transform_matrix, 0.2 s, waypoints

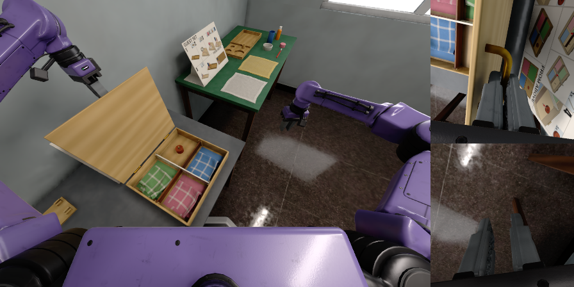R 573 -349 149, 0 1 -100, -5 100 1, 22. L 517 375 374, -10 -20 -98, 47 85 -22, 8. Base. Head 0 57. Camera 120 0 709, 54 0 -84, 0 -100 0
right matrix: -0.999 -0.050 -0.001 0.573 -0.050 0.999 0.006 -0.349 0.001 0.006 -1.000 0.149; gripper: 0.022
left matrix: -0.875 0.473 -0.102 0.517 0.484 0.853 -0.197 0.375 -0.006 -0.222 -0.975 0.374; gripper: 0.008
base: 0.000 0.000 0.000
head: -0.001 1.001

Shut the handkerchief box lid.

right matrix: -0.999 -0.050 -0.001 0.573 -0.050 0.999 0.006 -0.349 0.001 0.007 -1.000 0.149
left matrix: -0.883 0.458 -0.102 0.513 0.469 0.861 -0.198 0.366 -0.003 -0.223 -0.975 0.376; gripper: 0.000
head: -0.001 1.000
